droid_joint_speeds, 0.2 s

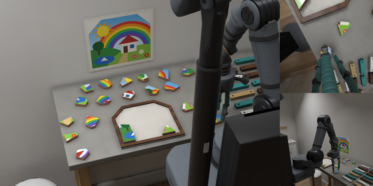R joints 67 -81 19 135 -7 30 -107, 375 -83 822, 0 0 -100, 92 40 0, 57. Torso joints 674. Base. Camera -728 488 1947, 74 -19 -64, -27 -96 -2

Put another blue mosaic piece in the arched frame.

[0.00, 0.01, 0.00, 0.01, 0.00, -0.01, -0.01, 0.56, -0.001, 0.000, 0.000, 0.00]
